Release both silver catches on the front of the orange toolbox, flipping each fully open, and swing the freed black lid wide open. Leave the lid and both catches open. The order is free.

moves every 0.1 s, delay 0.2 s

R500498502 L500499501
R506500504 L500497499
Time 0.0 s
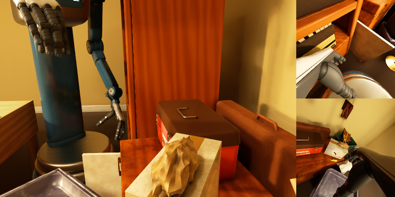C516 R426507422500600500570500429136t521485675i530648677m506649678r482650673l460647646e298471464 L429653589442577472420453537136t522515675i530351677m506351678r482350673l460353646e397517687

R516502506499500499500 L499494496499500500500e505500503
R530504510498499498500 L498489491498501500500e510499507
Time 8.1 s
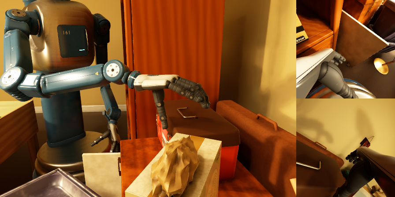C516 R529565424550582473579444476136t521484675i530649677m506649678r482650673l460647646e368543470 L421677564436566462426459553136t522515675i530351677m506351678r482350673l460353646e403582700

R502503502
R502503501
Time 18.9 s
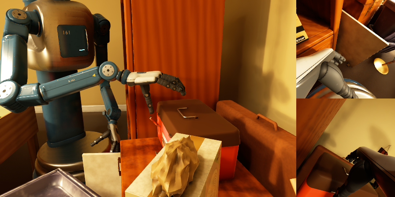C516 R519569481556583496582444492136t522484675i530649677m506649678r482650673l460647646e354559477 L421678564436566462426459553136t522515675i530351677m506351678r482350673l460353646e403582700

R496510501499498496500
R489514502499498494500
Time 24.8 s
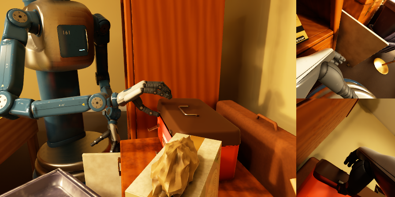C516 R514570482584554497554416498082t521514676i530617678m506617678r482618673l461621655e339570486 L421678564436566462426459553136t522515675i530351677m506351678r482350673l460353646e403582700

R520463502501499517500
R524462502500500518500t500506500
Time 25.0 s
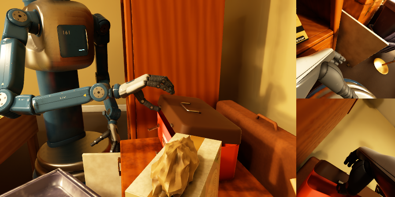C516 R517564482578563497563422497082t521513676i530617678m506617678r482618673l461621655e345565481 L421677564436566462426459553136t522515675i530351677m506351678r482350673l460353646e403582700

R528462503500500519500
R531463503500499519500t500507500
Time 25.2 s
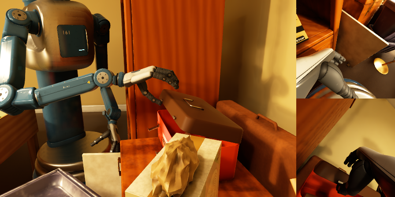C516 R521558482569572498572431497082t522513676i530617678m506617678r482618673l461621655e354557475 L421678564436566462426459553136t522515675i530351677m506351678r482350673l460353646e403582700

R533466503500499519500
R535470503500500519500t500506500
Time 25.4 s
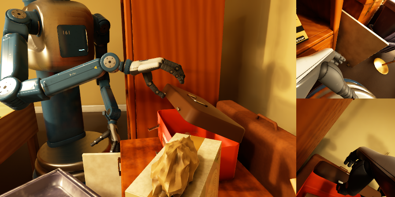C516 R527551483558582499581442497081t522515676i530617678m506617678r482618673l461621655e366546471 L421678564436566462426459553136t522515675i530351677m506351678r482350673l460353646e403582700

R537472504500500518500
R538476504499500517500
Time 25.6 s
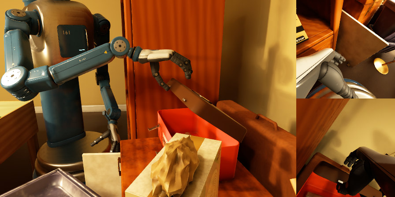C516 R533545484545589499589455498080t522516676i530617678m506617678r482618673l461621655e379534469 L421678564436566462426459553136t522515675i530351677m506351678r482350673l460353646e403582700

R537480505498500516500
R536484505498501515500t499504501
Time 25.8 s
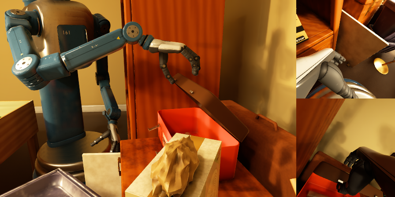C516 R542539485529596500596471499079t522517676i530617678m506617678r482618673l461621655e393523472 L421678564436566462426459553136t522515675i530351677m506351678r482350673l460353646e403582700

R535488504497501514500
R534492504497500512500e550450537
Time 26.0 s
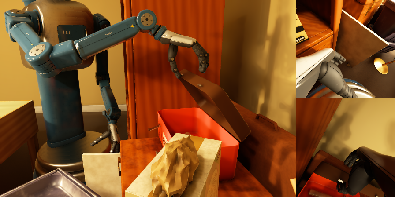C516 R548537486520598500598480499078t522518676i530617678m506617678r482618673l461621655e405512477 L421678564436566462426459553136t522515675i530351677m506351678r482350673l460353646e403582700

R531495504497500509500t499503500e544451538
R528498503497501504500e533461535
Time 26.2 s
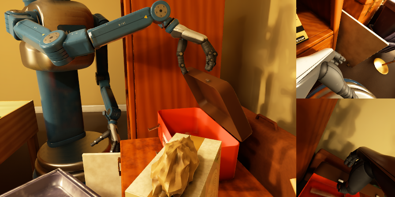C516 R555535487508600499600492499078t521518677i530617678m506617678r482618673l461621655e417500486 L421678564436566462426459553136t522515675i530351677m506351678r482350673l460353646e403582700

R525500502496501499500e522473528
R522504500496501494500t501502500e511489516
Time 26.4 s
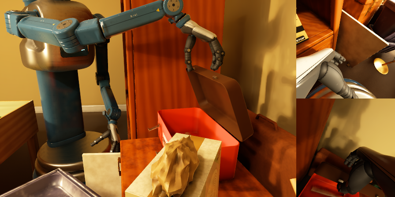C516 R561534488500600498600500500078t520517677i530617678m506617678r482618673l461621655e425490495 L421678564436566462426459553136t522515675i530351677m506351678r482350673l460353646e403582700

R519506500497501489500t501497499e501502500
R517512500497501486500e492512489
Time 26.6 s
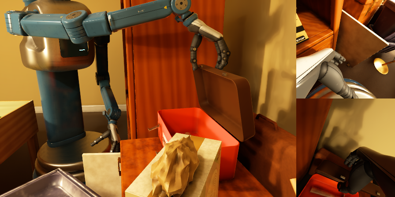C516 R566534489499600496600501500076t520520677i530617678m506617678r482619673l461621655e428485499 L421678564436566462426459553136t522515675i530351677m506351678r482350673l460353646e403583700

R516516501498500484500t501497500e489519485
R518518503498500484500e489518489
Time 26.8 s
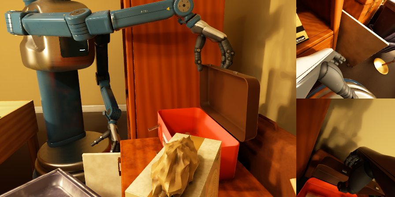C516 R572536489509599493600491499078t521518676i530617678m506617678r482618673l461621655e427487498 L421678564436566462426459553136t522515675i530351677m506351678r482350673l460353646e403582700

R519519503498500484500r500498500e495513494
R520518504499500485500e499510501
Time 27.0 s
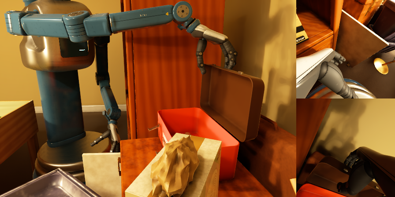C516 R575539489516598493599484500079t521517677i530617678m506617678r482619673l461621655e425490495 L421678564436566462426459553136t522515675i530351677m506351678r482350673l460353646e403583700

R518517503500500487500e503512507
R516516503500500490500
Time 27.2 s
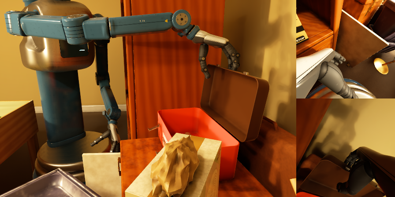C516 R580543490526596491597474500079t521516677i530617678m506617678r482619673l461621655e425491495 L421677564436566462426459553136t522515675i530351677m506351678r482350673l460353646e403582700

R513514503500500492500r500498500
R510511503500500493500
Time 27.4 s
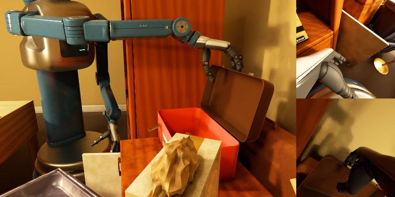C516 R586547491534594491594466500079t521516677i530617678m506617678r482618673l461621655e427493498 L421678564436566462426459553136t522515675i530351677m506351678r482350673l460353646e403582700

R507509502500501494500r500501500
R505507502500500496500r500501500
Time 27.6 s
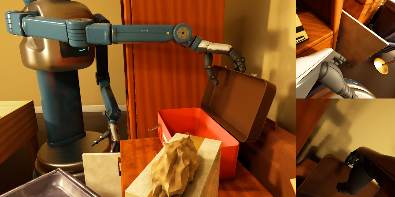C516 R589549491538592491592462500079t521516677i530617678m506617678r482617673l461621655e428495500 L421678564436566462426459553136t522515675i530351677m506351678r482350673l460353646e403582700

R503505502499500497500
hold
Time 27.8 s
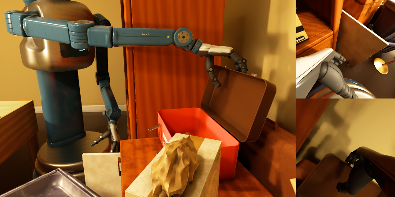C516 R590551492540591492591460499079t521516677i530617678m506617678r482617673l461621655e429497503 L421678564436566462426459553136t522515675i530351677m506351678r482350673l460353646e403582700

R499500501
hold
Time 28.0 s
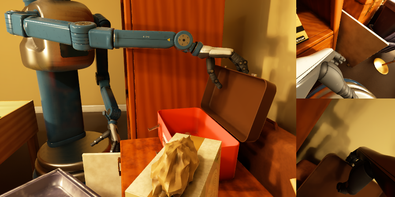C516 R591552492542591491591458499079t521516677i530617678m506617678r482617673l461621655e429498503 L421678564436566462426459553136t522515675i530351677m506351678r482350673l460353646e403582700

hold
hold
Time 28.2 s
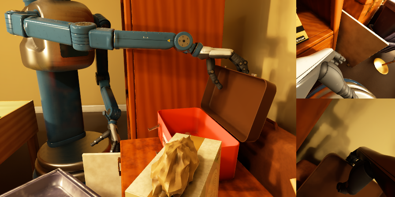C516 R591552491542590491591458499079t521516677i530617678m506617678r482617673l461621655e429498504 L421678564436566462426459553136t522515675i530351677m506351678r482350673l460353646e403582700

hold
R496498501
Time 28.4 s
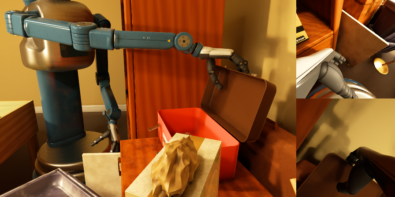C516 R592552492542590491591458499079t521516677i530617678m506617678r482617673l461621655e429498504 L421678564436566462426459553136t522515675i530351677m506351678r482350673l460353646e403582700

R495497501
R495497501
hold
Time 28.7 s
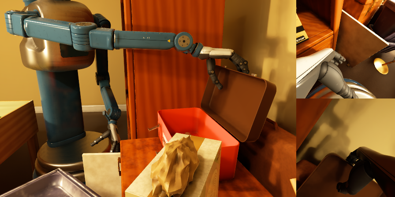C516 R591552492542590491591458499079t521516677i530617678m506617678r482617673l461621655e429498503 L421678564436566462426459553136t522515675i530351677m506351678r482350673l460353646e403582700

hold
Rt500499500
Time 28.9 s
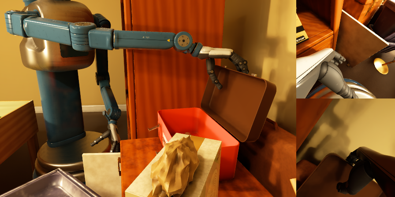C516 R591551492542590491591458499079t521516677i530617678m506617678r482617673l461621655e429498502 L421678564436566462426459553136t522515675i530351677m506351678r482350673l460353646e403582700

R497495501t500496500i500504500m500504500r500504500l500504500
R497491501t500492500i500507500m500507500r500508500l500506500
R497485500t500490500i500510500m500510500r500510500l501505499
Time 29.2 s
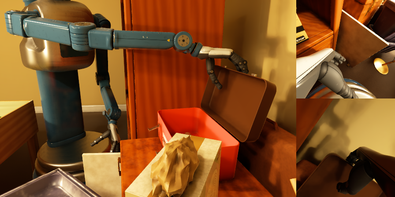C516 R591552492542590491591458499080t521516677i530617678m506617678r482618673l461621655e428497502 L421678564436566462426459553136t522515675i530351677m506351678r482350673l460353646e403582700

R497479500t500489500i500511500m500511500r500511500l501507498
R495471501t500489500i500511500m500511500r500511500l500510496
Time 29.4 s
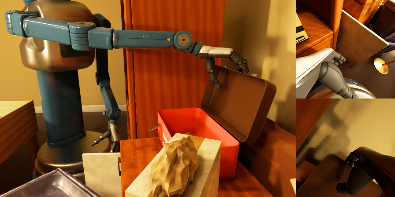C516 R591549492542590491591458499093t521509677i530624678m506624678r482625673l461626655e428496501 L421678564436566462426459553136t522515675i530351677m506351678r482350673l460353646e403582700

R491467502t500488500i500511500m500511500r500511500l499511496
R483466500t500488500i500511500m500511500r500511500l499510496
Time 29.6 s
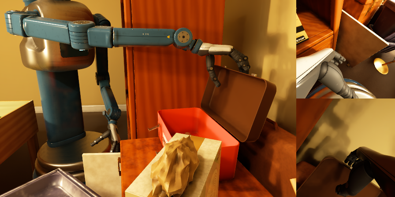C516 R590544492542590491591458499107t521503677i530631678m506631678r482632673l461632653e427494499 L421678564436566462426459553136t522515675i530351677m506351678r482350673l460353646e403582700

R476468499501500500500t500489499i500509500m500511500r500511500l499510496e481486469
R466474499t500490498i500509499m500511500r500510500l499510495
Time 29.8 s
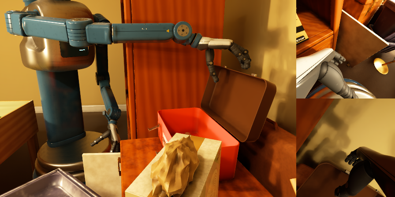C516 R589538492542590490591458499118t521497677i530636678m506636678r482637673l461635652e424491494 L421678564436566462426459553136t522515675i530351677m506351678r482350673l460353646e403582700

R459480500i500507499r500507500
R452488500
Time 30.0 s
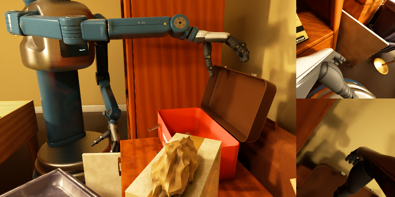C516 R584532492543590490590457499132t521490677i530643678m506643678r482644673l460641649e418488485 L421677564436566462426459553136t522515675i530351677m506351678r482350673l460353646e403582700

R450492500
R453497499
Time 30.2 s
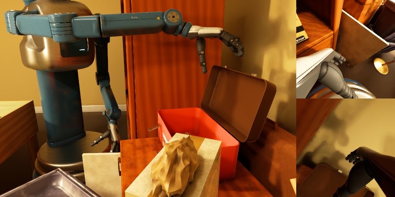C516 R572527491543589490590456499136t521485675i530649677m506649678r482649673l460647646e410489476 L421678564436566462426459553136t522515675i530351677m506351678r482350673l460353646e403582700

R459498499e471501476
R469500500e478498483
